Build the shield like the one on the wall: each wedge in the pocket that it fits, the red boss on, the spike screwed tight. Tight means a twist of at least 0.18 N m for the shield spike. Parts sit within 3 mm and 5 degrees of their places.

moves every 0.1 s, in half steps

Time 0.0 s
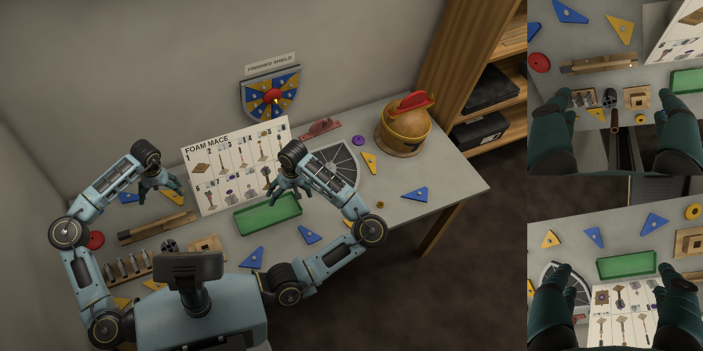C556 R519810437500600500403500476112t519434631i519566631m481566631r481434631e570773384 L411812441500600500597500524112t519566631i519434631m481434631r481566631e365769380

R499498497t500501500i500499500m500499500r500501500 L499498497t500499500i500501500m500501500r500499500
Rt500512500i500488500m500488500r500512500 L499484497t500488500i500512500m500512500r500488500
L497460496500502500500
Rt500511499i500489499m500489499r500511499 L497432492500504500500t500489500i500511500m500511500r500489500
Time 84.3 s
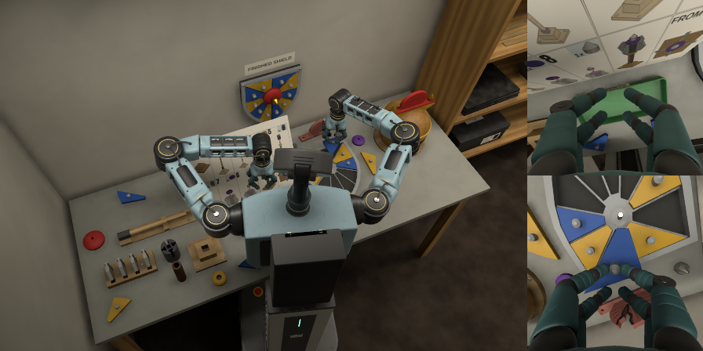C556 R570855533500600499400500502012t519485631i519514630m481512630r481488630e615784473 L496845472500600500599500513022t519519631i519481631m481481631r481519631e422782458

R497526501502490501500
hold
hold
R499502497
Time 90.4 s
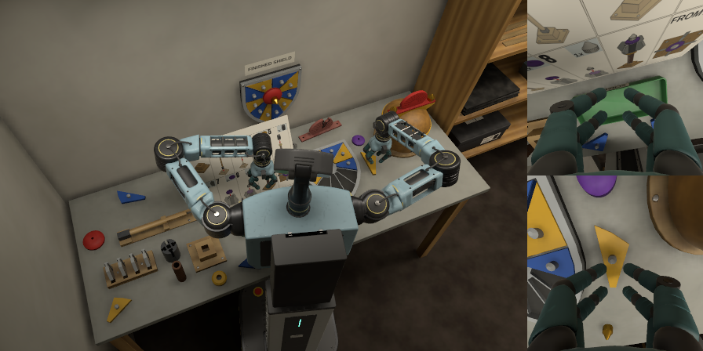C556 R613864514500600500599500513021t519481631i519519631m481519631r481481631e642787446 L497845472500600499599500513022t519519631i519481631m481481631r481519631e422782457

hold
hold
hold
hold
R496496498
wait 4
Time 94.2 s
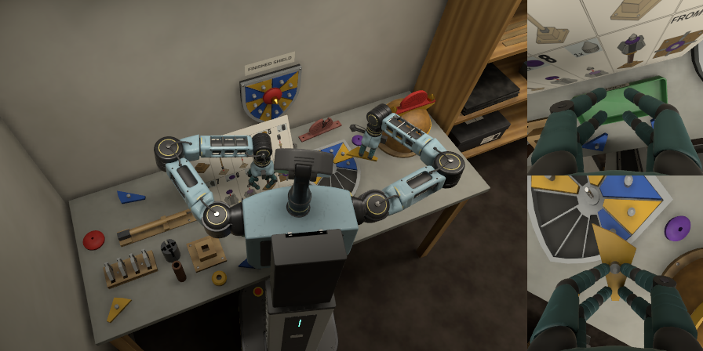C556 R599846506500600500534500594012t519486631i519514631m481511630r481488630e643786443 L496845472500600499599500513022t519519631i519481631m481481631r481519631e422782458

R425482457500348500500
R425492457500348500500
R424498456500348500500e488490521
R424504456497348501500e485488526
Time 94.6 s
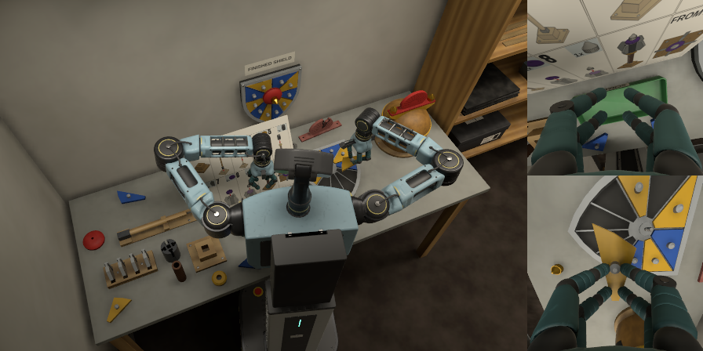C556 R587845500500600501454499589012t519486631i519514631m481511630r481488630e642785445 L497845472500600499599500513022t519519631i519481631m481481631r481519631e422782458

R425510457497350501500e484488528
R427516458497354501500e482494531
R434524461499364502500e483498530
R444528468500376500500e483502530
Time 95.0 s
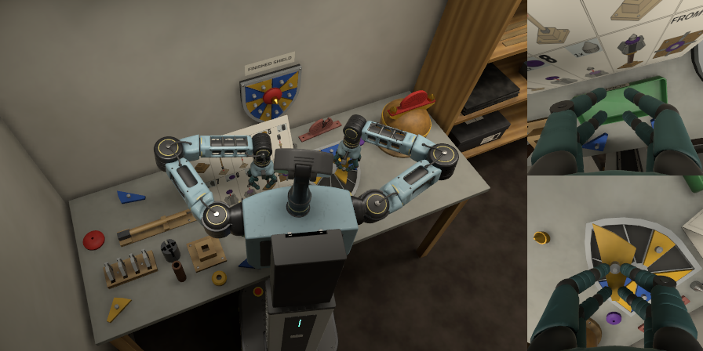C556 R577848493500600500405500531012t519486631i519514631m481511630r481488630e639783450 L496845472500600499599500513022t519519631i519481631m481481631r481519631e422782458

R457534474500396500500e485504526
R469538481500414500500e488504521
R481542489499440502500
R490540493499460502500i500499500
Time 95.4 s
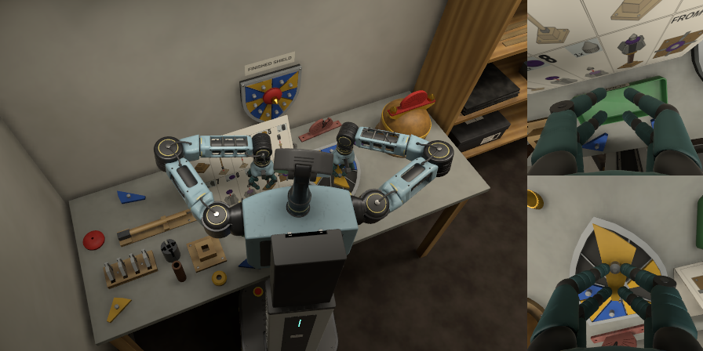C556 R572854491500600500401500486012t519486631i519514631m481511630r481488630e637784453 L496845472500600499599500513022t519519631i519481631m481481631r481519631e422782458

R495532496
R499522497500490500500
R499512497
R499506497
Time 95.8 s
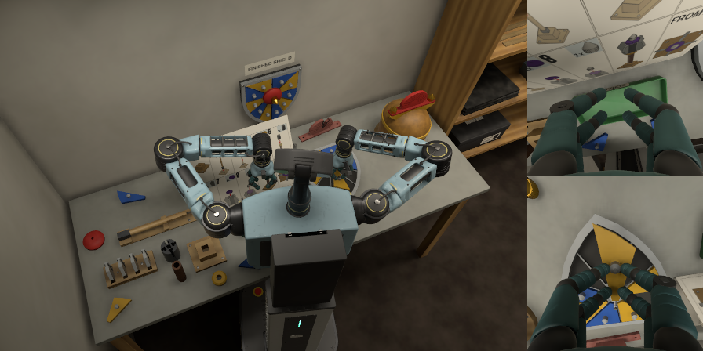C556 R572858491500600500402500479012t519486631i519515631m481511630r481488630e636785454 L496845472500600499599500513022t519519631i519481631m481481631r481519631e422782458

hold
hold
hold
R499514497
R498530499
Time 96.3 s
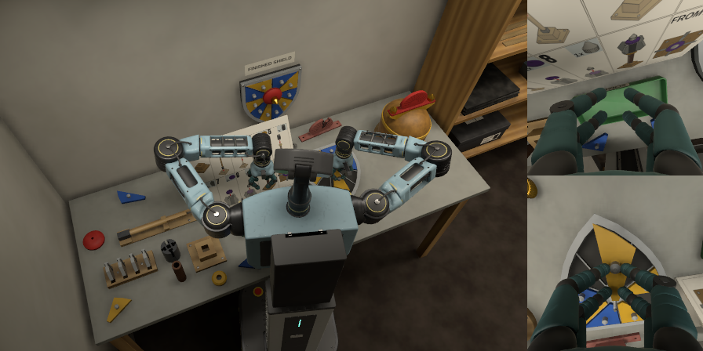C556 R571859491500600500402500479012t519486631i519515631m481511630r481488630e636786454 L496845472500600499599500513022t519519631i519481631m481481631r481519631e422782458

R498544499
R500548500
R501544498
R499536497
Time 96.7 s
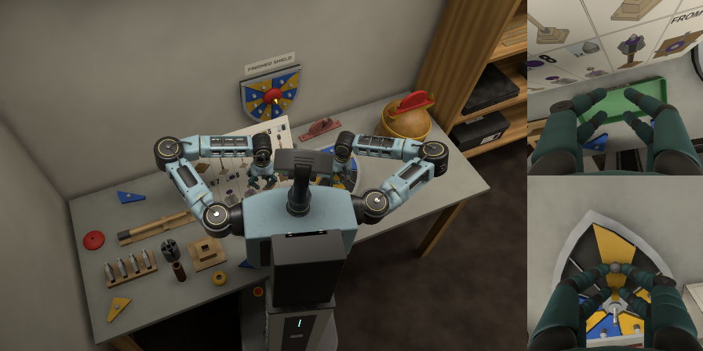C556 R572866491500600499402500479012t519486631i519515631m481511630r481488630e635788456 L496845473500600499599500513022t519519631i519481631m481481631r481519631e422782458

R499528497
R499520497
R499514497
R499508497
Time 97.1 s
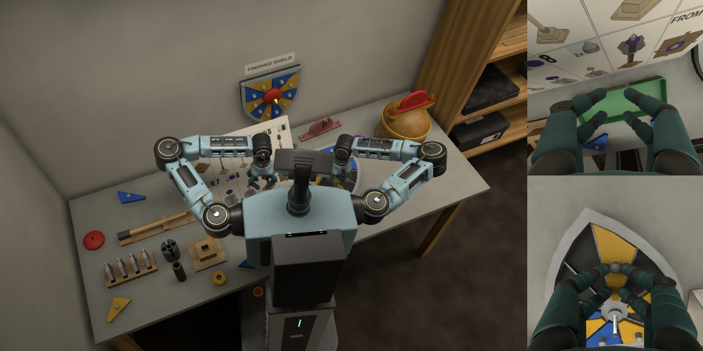C556 R571870491500600499402500479012t519486631i519515631m481511630r481488630e635789456 L496845472500600499599500513022t519519631i519481631m481481631r481519631e422782458

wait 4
Ri500499500
Rt500499500i500501500m500501500r500499500
Rt500496500i500504500m500504500r500496500
Rt500496500
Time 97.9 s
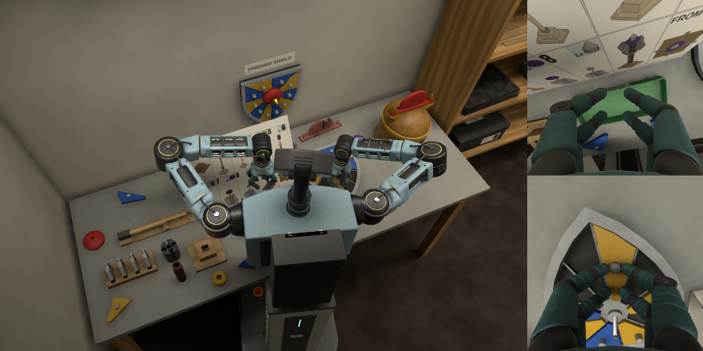C556 R571870491500600500402500479016t519484631i519516631m481513630r481486630e635789457 L496845472500600499599500513022t519519631i519481631m481481631r481519631e422782458

hold
Ri500502500m500502500r500498500
hold
R498496499 L499494497500498500500
R501474498 L499470497500484500500
R505446498502502501500m500501500r500499500 L498438499500466500500
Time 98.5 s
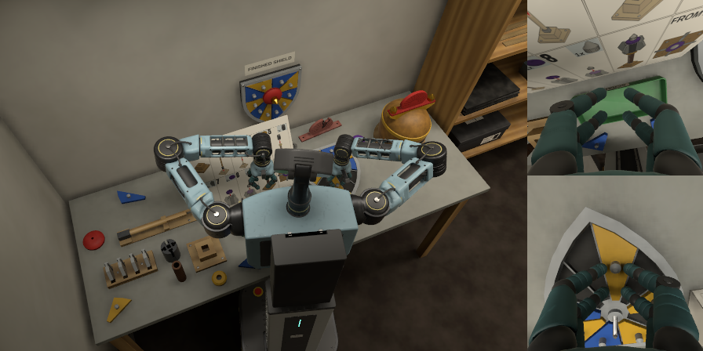C556 R571869491500600500402500479021t519482631i519519631m481516630r481483630e635789456 L496844472500600499599500514022t519519631i519481631m481481631r481519631e422781457

R523412494502512501500t500499500m500502500e526476459 L496396509500438500500
R547390485500524500500m500503501r500498501e538474436 L490364520500412500500
R580392477500538500500 L475344537500386500500
R608408470498548499500 L457340548500368500500e489430463
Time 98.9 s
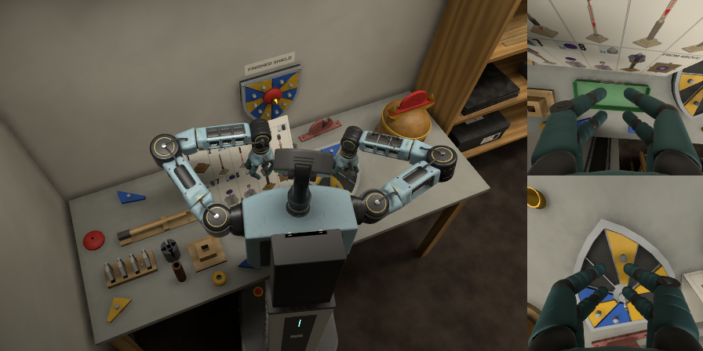C556 R578855489500600500401500489022t519481631i519519631m481518631r481482631e641786448 L495826475500600500585500552022t519519631i519481631m481481631r481519631e421774455

R619436467498550499500 L426350551500356500500e475438450
R616458468498546499500 L403366544500350500500e465450440
R599478470498538499500 L379386530500346500500e452466430
R581488475499532497500 L363400516500346500500e446480425
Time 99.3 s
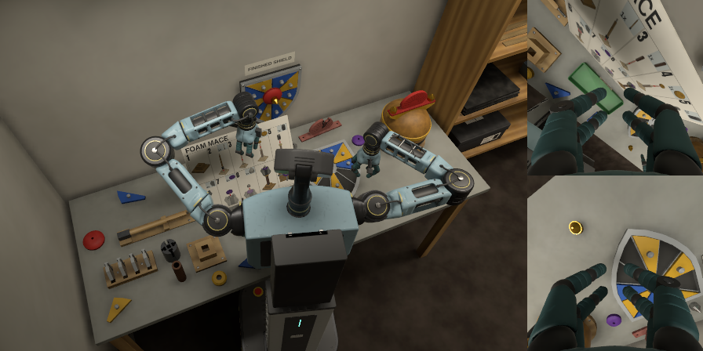C556 R594847486499600500401499512022t519481631i519519631m481519631r481481631e648792429 L485807482501600500533500594022t519519631i519481631m481481631r481519631e416765446

R563494480499524497500 L349414504499344502500e442492418
R547496485499516497500 L339426493497344501500e443504416
R531498491499510497500 L329442486497346501500e441518411
R521498494 L322458478499350502500e443530412
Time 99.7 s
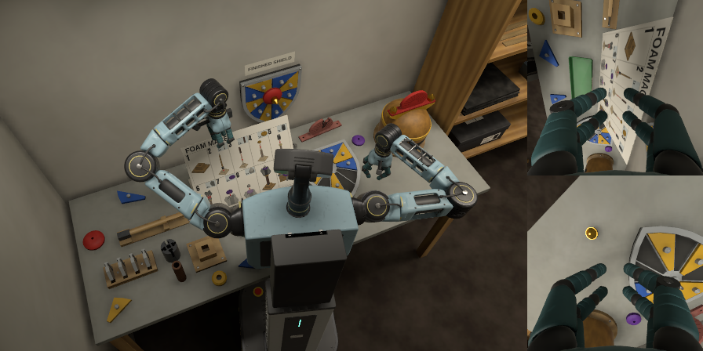C556 R604846483499600500403499525022t519481631i519519631m481519631r481481631e649795421 L458792482501600500443500582022t519519631i519481631m481481631r481519631e407765432

L315480474499358502500e447536407
L312500471499366502500e454534402
L312522471499376502500e463532402
L315538472499388502500e470536410
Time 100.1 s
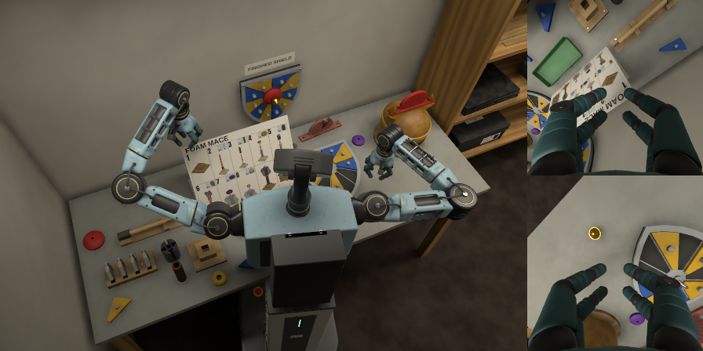C556 R606845483500600500403500526022t519481631i519519631m481519631r481481631e649796420 L430790478501600501402501522022t519519631i519481631m481481631r481519631e399770417

L318554476499398502500e476544426
L323566480499408502500e480556446
L326578486497416501500
L330586493498422504500
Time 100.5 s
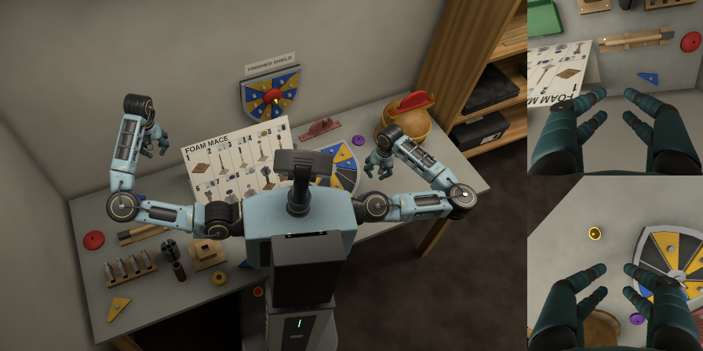C556 R606845483500600500403500526022t519481631i519519631m481519631r481481631e649796420 L402799475502600501405502470022t519519631i519481631m481481631r481519631e396778406

L331592500498426504500
L335598504498428504500e492542503
L347612508498432504500
L362630509498434504500
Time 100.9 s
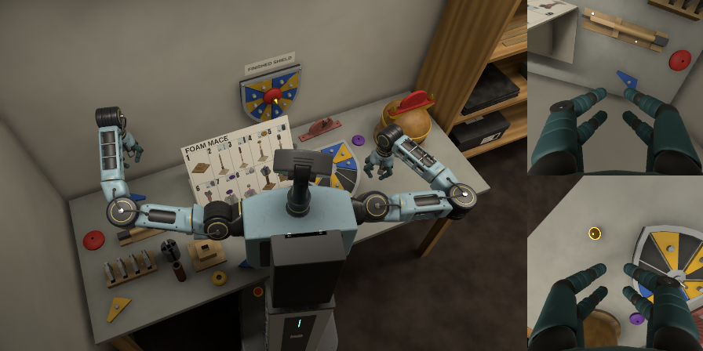C556 R606845483500600500403500526022t519481631i519519631m481519631r481481631e649796420 L377813476502600501424502436022t519519631i519481631m481481631r481519631e395785406

L386650509498438504500
L410662507500440504500
L436662504500442504500
Re497500501 L457654501500446504500e499526515
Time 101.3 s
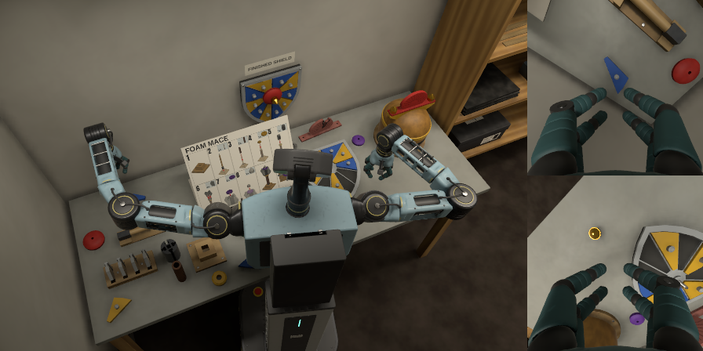C556 R606845483500600500403500526022t519481631i519519631m481519631r481481631e649796420 L361837477502600500449501414022t519519631i519481631m481481631r481519631e395787409

L474636498500454504500
L486616497500464504500
L493590496501474503500
L497568496501482503500
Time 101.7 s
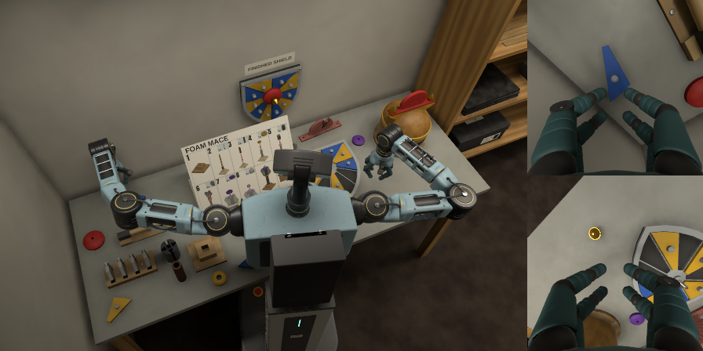C556 R606845483500600500403500526022t519481631i519519631m481519631r481481631e649796420 L358857478500600499469500405022t519519631i519481631m481481631r481519631e395791412

L499546497
L501530498502494501500
L501516498
hold
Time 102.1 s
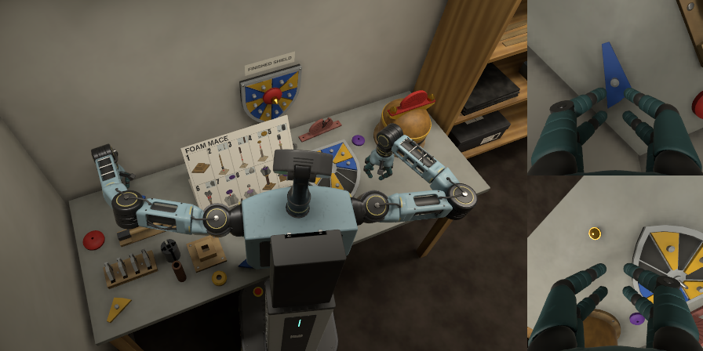C556 R606845483500600500403500526022t519481631i519519631m481519631r481481631e649796420 L358863478500600500473500404022t519519631i519481631m481481631r481519631e395791413

hold
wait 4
R504500497 L503498499
R504502497
hold
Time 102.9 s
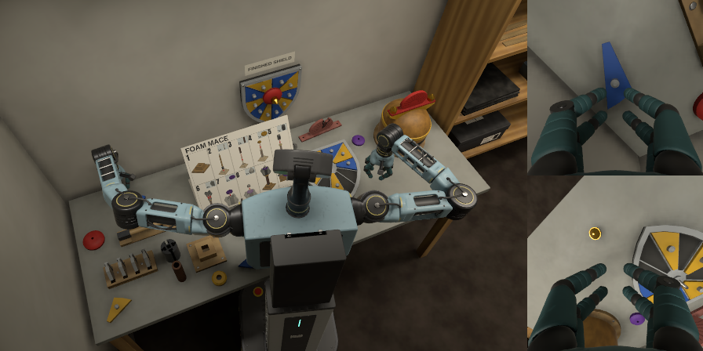C556 R606845483500600500403500526022t519481631i519519631m481519631r481481631e649796420 L358864478500600500474500403022t519519631i519481631m481481631r481519631e395791413

L503498499
hold
hold
L504512497500498500500
L504526497500496500500
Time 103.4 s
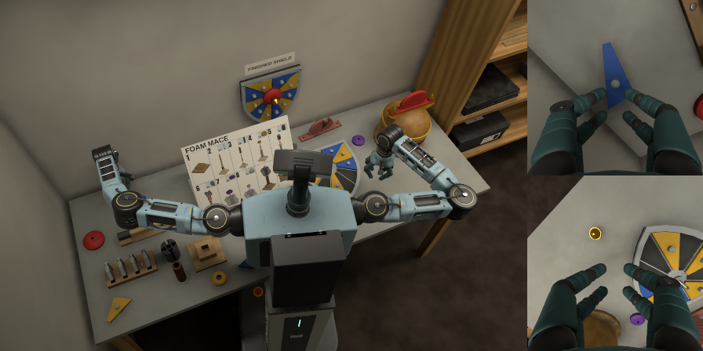C556 R606846483500600500403500526022t519481631i519519631m481519631r481481631e649796420 L358864478500600500474500403022t519519631i519481631m481481631r481519631e395791413

L502540496
L501544498
L501538498
L501528498
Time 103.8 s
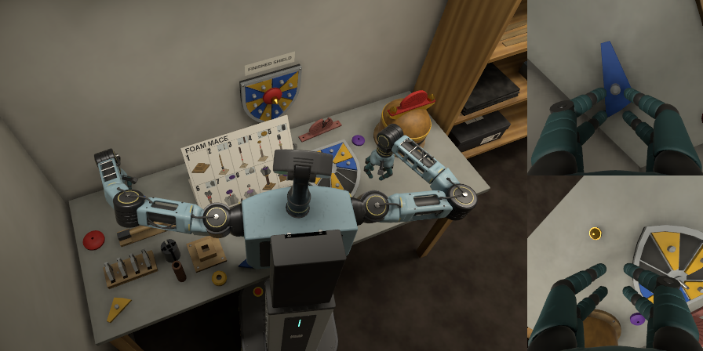C556 R606846483500600500403500526022t519481631i519519631m481519631r481481631e649796420 L358870478500600500475500403022t519519631i519481631m481481631r481519631e395792415

hold
hold
hold
Lt500495500i500505500m500504500r500496500
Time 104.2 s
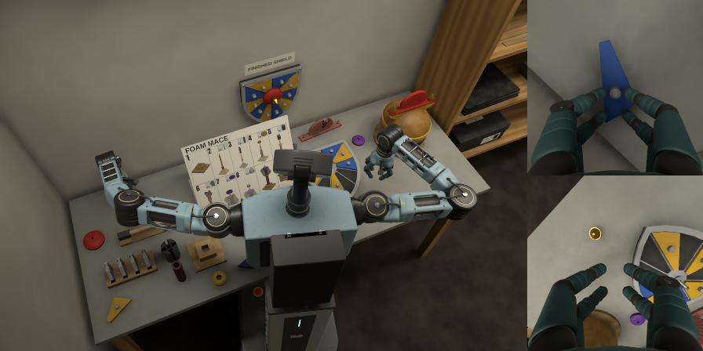C556 R606846483500600500403500526022t519481631i519519631m481519631r481481631e649796420 L358872477500600500475500403022t519519631i519481631m481481631r481519631e396793415

hold
Lt500495500i500505500m500504500
Lt500499500i500502500m500501500r500499500
Lt500499499i500502499m500502499r500498499
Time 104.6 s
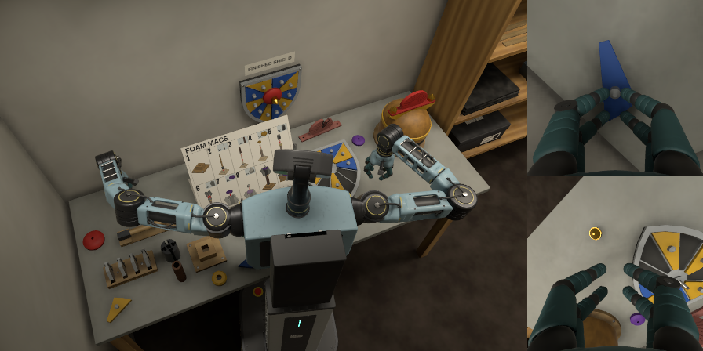C556 R606846483500600500403500526022t519481631i519519631m481519631r481481631e649796420 L358872477500600500475500403013t519514631i519485631m481485631r481515631e396793415

Li500503499m500502500r500498500
Lt500498500
hold
hold
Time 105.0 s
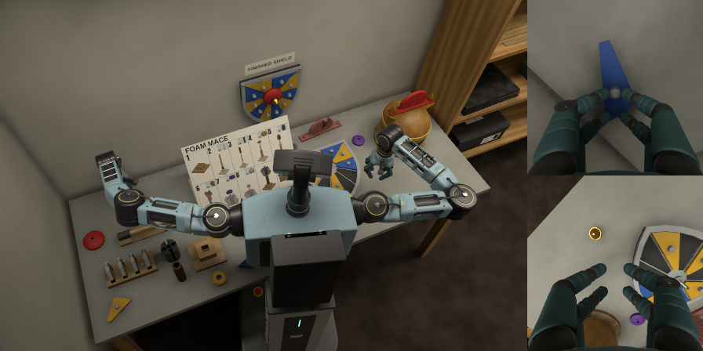C556 R606846483500600500403500526022t519481631i519519631m481519631r481481631e649796420 L358872477500600500475500403012t519514631i519486631m481487631r481514631e396793415

hold
hold
L501474498
L503444499
L510406498
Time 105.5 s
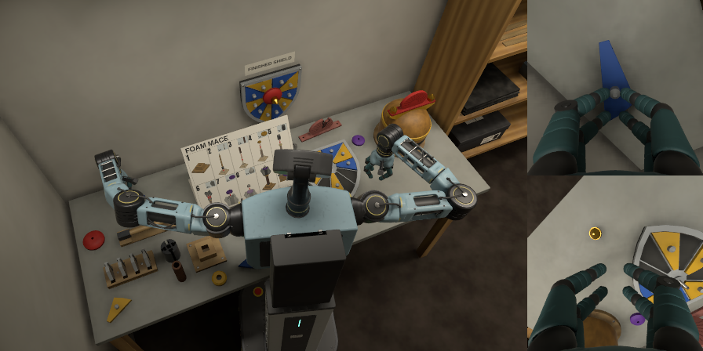C556 R606846483500600500403500526022t519481631i519519631m481519631r481481631e649796420 L358870478500600500476500403012t519514631i519486631m481487631r481513631e395792414

L521384499
L533380501
L548392501
L556418503
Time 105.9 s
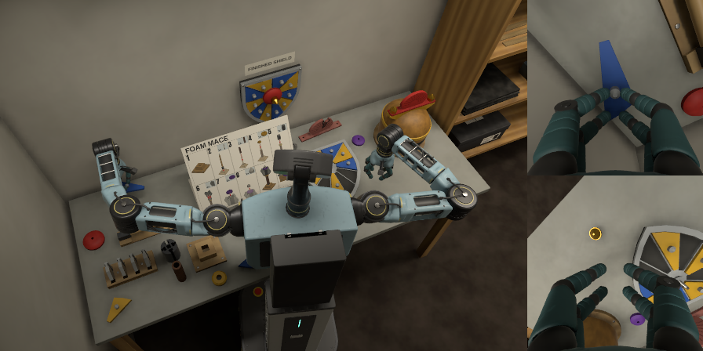C556 R606846483500600500403500526022t519481631i519519631m481519631r481481631e649796420 L362852478500600501475501403012t519514631i519486631m481487631r481513631e395791408

L559444502
L553466501
L544482501
L530492501
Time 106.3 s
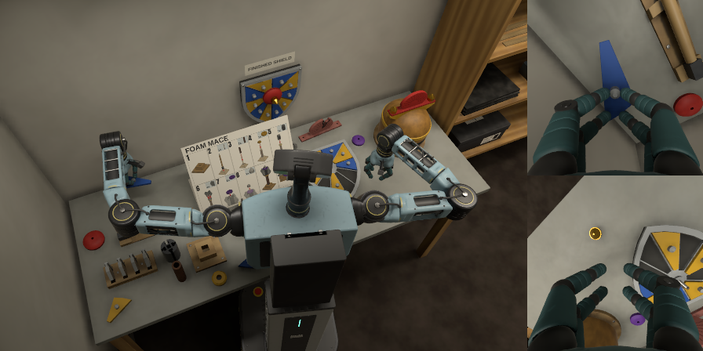C556 R606846483500600500403500526022t519481631i519519631m481519631r481481631e649796420 L370845479499600500476500403012t519514631i519486631m481487631r481513631e395792406

L520496501
L512498499
hold
hold
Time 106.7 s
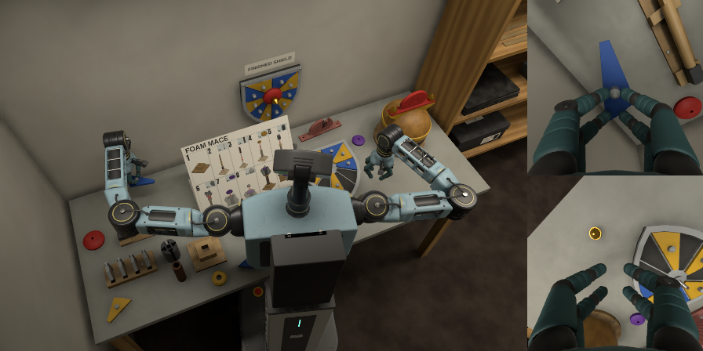C556 R606846483500600500403500526022t519481631i519519631m481519631r481481631e649796420 L373845479500600500476500403012t519514631i519486631m481487631r481513631e395792405

hold
hold
B498496501
Lt500498499m500501500r500499500 B493486502
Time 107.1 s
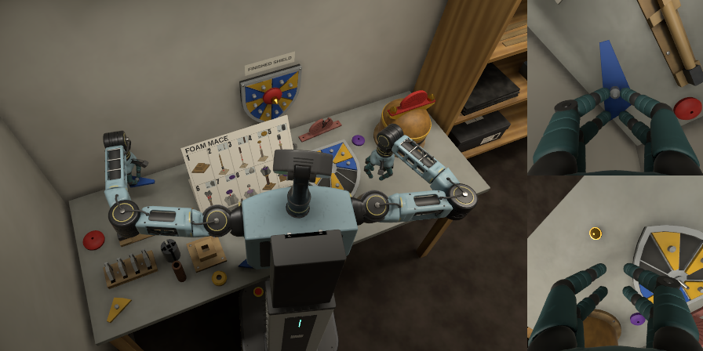C556 R606846483501600500403501525022t519481631i519519631m481519631r481481631e650796420 L373845478500600500476500403012t519514631i519486631m481487631r481513631e395792405

B486472504
B479459506
B475451507
B474449507
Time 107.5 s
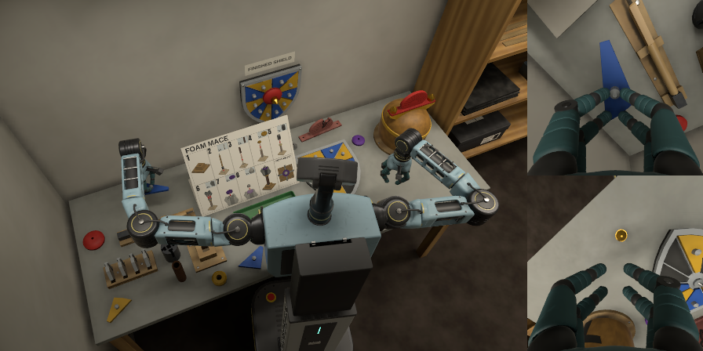C556 R623846476500600500403500524022t519481631i519519631m481519631r481481631e665796415 L391844468500600500477500403011t519513631i519486631m481488631r481513631e410792396

B477453507
B482462506
B488476504
hold
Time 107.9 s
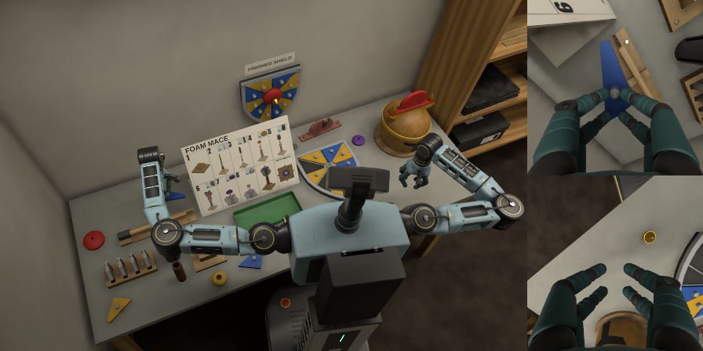C556 R637846472500600500403500522022t519481631i519519631m481519631r481481631e681796412 L405844461499600500479500402011t519513631i519486631m481488631r481512631e427792389

hold
R493496501
hold
hold
